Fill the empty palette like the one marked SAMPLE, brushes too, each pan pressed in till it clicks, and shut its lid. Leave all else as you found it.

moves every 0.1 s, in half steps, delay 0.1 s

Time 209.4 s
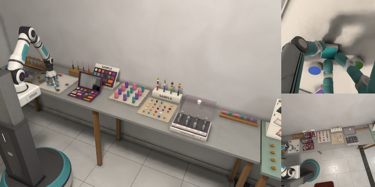C534 R298801737500600500566500575023t500480647i613464629m511516647r488516647l387463629e292655678

Rt500505497i496501504m497496497r503496497l503501503
Rt500506497i494502505m497495497r504495497l505502505
Rt500506498i494502505m497495498l507502506
R501498498t500507497i494502505m496495497r504495497l507502506
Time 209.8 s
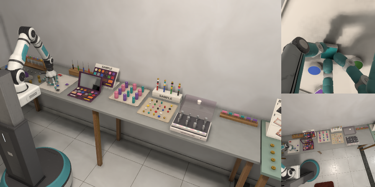C534 R298801737500600500566500575020t500483645i609465633m511514646r489514646l390464632e292655678

R501492498t500508497i494502505m496494497r505494497l506502505
R503482495500502500500t500506497i494502505m496495497r504495497l506502504
R514466490500504500500t500505498i494502504m497496498r503496498
R533456485502508500500i494502504
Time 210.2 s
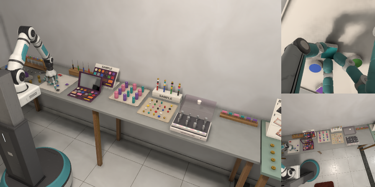C534 R298798736500600500566500575019t500483646i602467638m511514646r489514646l398467639e292654677

R565468473502514500500i495502503l505502503
R595486461500520500500t500505497i494502503l506502504
R614496454498526500500
R620498451500530500500i495501502l504502502
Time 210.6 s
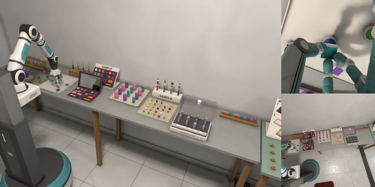C534 R318793729500600500577500564019t500483646i594470642m511514646r489514646l404469642e302648670

R622498451500530500500i496501502m497496497l502501501
R621498449500530498500t500506497m496495497r504495497l502501501
R616498452500528498500t500507497i497501502l503501501
R607500456500522498500t500508496m496494496
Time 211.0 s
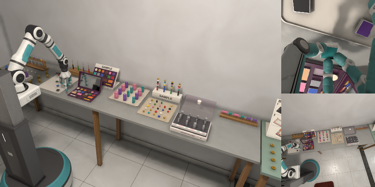C534 R340793720500600500588500547019t500483646i591470644m511514646r489514646l407470643e312648666

R588504463500516498500l503501501
R567508473500510498500r504494497
R541510481l501500501
R520512491500502500500
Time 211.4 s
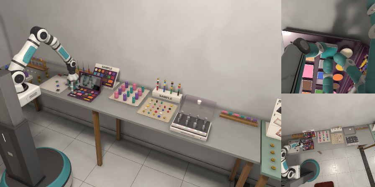C534 R358794713500600500593500538019t500483646i589471645m511514646r489514646l410471645e322650662

hold
hold
R500498498
hold
R500500498
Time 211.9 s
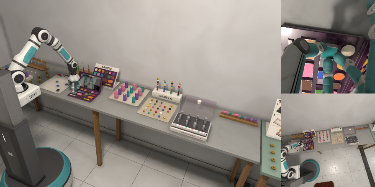C534 R359796712500600500593500537019t500483646i589471645m511514646r489514646l411471645e324651662

R499506496500498500500
R499512496
R500512498
R501510498
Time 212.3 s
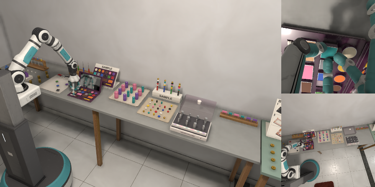C534 R359798712500600500592500538019t500483646i589471645m511514646r489514646l411471645e325652663

R501512498
R500514498
R500518498
R500524498
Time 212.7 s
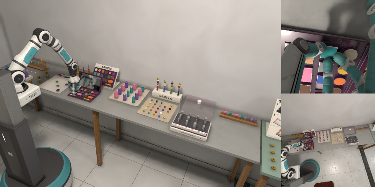C534 R359799712500600500592500538019t500482646i589471645m511514646r490513646l411471645e325653664

hold
hold
R501510498m495495497r504495497
R501498498t500504498i506498497m497498498r502498498l494498497
